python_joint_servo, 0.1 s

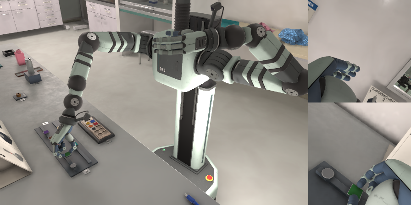R joints 105 15 48 75 25 4 -14, 652 -50 29, 0 35 -94, 100 -4 -1, 8, tips 15 24 91, 15 52 92, 6 37 57, -8 34 51. L joints 152 88 82 131 45 -3 32, 421 215 479, 37 -93 -4, -93 -37 -2, 81, tips 13 10 103, 18 -89 104, 3 -89 105, -11 -90 102. Torso joints 619. Base. Camera 926 651 670, -63 -58 -52, -68 73 0
right.servo_j([1.838, 0.258, 0.838, 1.300, 0.440, 0.071, -0.238])
right.gripper.move(0.008)
right.move_thumb(0.015, 0.024, 0.091)
right.move_index(0.015, 0.052, 0.092)
right.move_middle(0.006, 0.037, 0.057)
right.move_ring(-0.008, 0.034, 0.051)
left.servo_j([2.650, 1.530, 1.439, 2.286, 0.780, -0.048, 0.554])
left.gripper.move(0.081)
left.move_thumb(0.013, 0.010, 0.103)
left.move_index(0.018, -0.089, 0.104)
left.move_middle(0.003, -0.089, 0.105)
left.move_ring(-0.011, -0.090, 0.102)
torso.move(0.619)
base.move(0.000, 0.000, 0.000)

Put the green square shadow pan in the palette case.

right.servo_j([1.917, 0.365, 0.828, 1.550, 0.459, 0.190, -0.195])
right.gripper.move(0.005)
right.move_thumb(0.015, 0.026, 0.090)
right.move_index(0.016, 0.049, 0.091)
right.move_ring(-0.008, 0.035, 0.050)
left.servo_j([2.651, 1.529, 1.440, 2.286, 0.781, -0.048, 0.555])
